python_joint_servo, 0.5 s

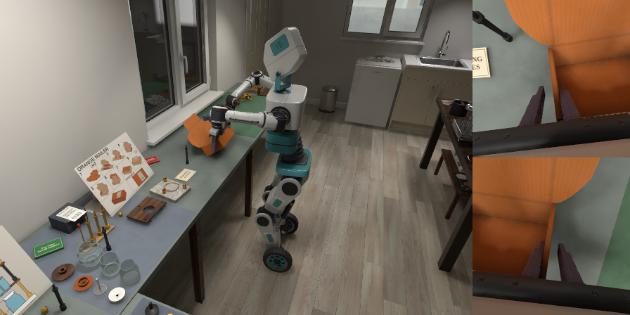R joints 98 37 -111 108 -97 70 -105, 460 -149 84, 14 0 -99, -3 -100 -1, 29. L joints 102 24 -115 102 -91 65 -105, 468 85 83, 14 -2 -99, -4 -100 1, 30. Torso joints 354. Base. Camera -145 1741 1064, 23 -83 -51, -96 -27 1
right.servo_j([1.713, 0.643, -1.936, 1.890, -1.687, 1.224, -1.841])
right.gripper.move(0.029)
left.servo_j([1.772, 0.425, -2.006, 1.775, -1.591, 1.141, -1.839])
left.gripper.move(0.030)
torso.move(0.354)
base.move(0.000, 0.000, 0.000)

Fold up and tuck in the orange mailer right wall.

right.servo_j([1.692, 0.642, -1.948, 1.881, -1.711, 1.212, -1.840])
right.gripper.move(0.028)
left.servo_j([1.752, 0.421, -2.023, 1.767, -1.617, 1.132, -1.831])
left.gripper.move(0.028)
